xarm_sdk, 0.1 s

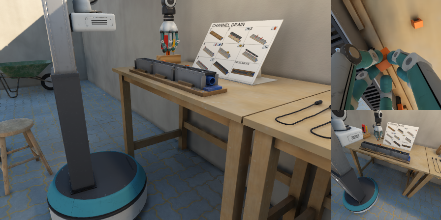R 483 -48 1007, 0 1 -100, 35 -94 -1, 30, tips 0 -21 146, 15 -5 150, 14 20 147, -14 20 147, -16 -5 150. Base. Camera -107 -1252 1100, 40 85 -34, 90 -43 -1
arm.set_servo_cartesian([483.0, -48.0, 1007.2, -179.5, -0.1, 20.5])
arm.set_gripper_position(163)
arm.move_thumb(0.0, -20.8, 146.4)
arm.move_index(15.4, -4.9, 150.0)
arm.move_middle(14.5, 19.7, 146.5)
arm.move_ring(-14.1, 19.7, 146.7)
arm.move_little(-16.1, -4.8, 150.4)
base.move(0.0, 0.0, 0.0)

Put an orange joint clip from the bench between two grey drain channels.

arm.set_servo_cartesian([464.1, -99.8, 1026.5, -179.6, 0.2, 36.1])
arm.move_thumb(0.0, -20.7, 146.4)
arm.move_index(7.7, -4.5, 146.8)
arm.move_middle(14.8, 19.4, 146.4)
arm.move_ring(-13.9, 19.7, 146.7)
arm.move_little(-8.2, -3.8, 147.1)
